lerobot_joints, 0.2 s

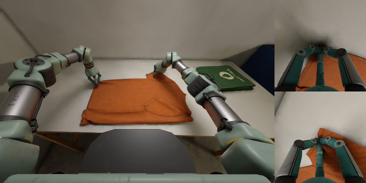R joints 74 15 -63 38 -131 67 -27, 784 -160 814, 50 25 -83, -74 -37 -56, 1, tips 0 -10 144, 7 3 144, -8 2 144. L joints 92 28 -113 45 -99 90 -42, 653 321 813, 1 0 -100, 86 -50 1, 2, tips 0 9 144, 8 -4 144, -9 -6 144. Torso joints 285. Base. Head 0 48. Camera 105 1 1319, 67 0 -75, 0 -100 0
{"right_j1.pos": 73.6, "right_j2.pos": 15.1, "right_j3.pos": -62.8, "right_j4.pos": 38.3, "right_j5.pos": -130.8, "right_j6.pos": 66.7, "right_j7.pos": -27.3, "right_grip.pos": 1, "right_thumb_x.pos": 0.0, "right_thumb_y.pos": -9.6, "right_thumb_z.pos": 144.4, "right_index_x.pos": 7.4, "right_index_y.pos": 2.5, "right_index_z.pos": 143.8, "right_middle_x.pos": -8.0, "right_middle_y.pos": 2.0, "right_middle_z.pos": 143.5, "left_j1.pos": 92.3, "left_j2.pos": 27.8, "left_j3.pos": -113.2, "left_j4.pos": 45.2, "left_j5.pos": -99.3, "left_j6.pos": 89.8, "left_j7.pos": -41.9, "left_grip.pos": 2, "left_thumb_x.pos": 0.0, "left_thumb_y.pos": 8.7, "left_thumb_z.pos": 143.9, "left_index_x.pos": 7.6, "left_index_y.pos": -3.6, "left_index_z.pos": 143.6, "left_middle_x.pos": -8.9, "left_middle_y.pos": -5.7, "left_middle_z.pos": 143.8, "t1.pos": 285.5, "forward.pos": 0.0, "left.pos": 0.0, "turn_left.pos": 0.0, "pan.pos": 0.0, "tilt.pos": 47.9}

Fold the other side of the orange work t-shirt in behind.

{"right_j1.pos": 74.4, "right_j2.pos": 15.3, "right_j3.pos": -63.3, "right_j4.pos": 38.9, "right_j5.pos": -131.0, "right_j6.pos": 68.0, "right_j7.pos": -27.0, "right_grip.pos": 10, "right_thumb_x.pos": 0.0, "right_thumb_y.pos": 8.1, "right_thumb_z.pos": 133.4, "right_index_x.pos": -16.5, "right_index_y.pos": -9.4, "right_index_z.pos": 125.8, "right_middle_x.pos": 14.7, "right_middle_y.pos": -8.5, "right_middle_z.pos": 126.6, "left_j1.pos": 92.4, "left_j2.pos": 27.8, "left_j3.pos": -113.2, "left_j4.pos": 45.3, "left_j5.pos": -99.3, "left_j6.pos": 90.1, "left_j7.pos": -42.0, "left_grip.pos": 8, "left_thumb_x.pos": 0.0, "left_thumb_y.pos": -7.9, "left_thumb_z.pos": 133.9, "left_index_x.pos": -14.3, "left_index_y.pos": 8.5, "left_index_z.pos": 126.5, "left_middle_x.pos": 14.1, "left_middle_y.pos": 8.3, "left_middle_z.pos": 126.7, "t1.pos": 285.3, "forward.pos": 0.2, "left.pos": 0.0, "turn_left.pos": 0.0, "pan.pos": 0.0, "tilt.pos": 47.9}
